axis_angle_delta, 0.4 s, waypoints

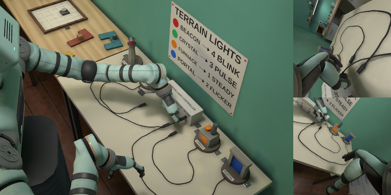R 419 -207 127, 0 0 -100, 100 0 0, 81, tips 13 -10 103, 18 89 104, 3 90 105. L 644 63 49, 25 8 -96, -31 95 0, 12, tips 14 -22 91, 14 -57 92, 5 -37 62. Base. Camera 379 -806 1110, 12 68 -72, 99 -17 0

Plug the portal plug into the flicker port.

right position: 0.0 0.0 0.0
left position: -2.7 0.0 -0.5; rotation: 0.05 -0.23 -0.97 1.6; gripper: 1.2; thumb: 0.0 0.0 0.0; index: 0.0 0.0 0.0; middle: 0.0 0.0 -0.1
base: 0.0 0.0 0.0
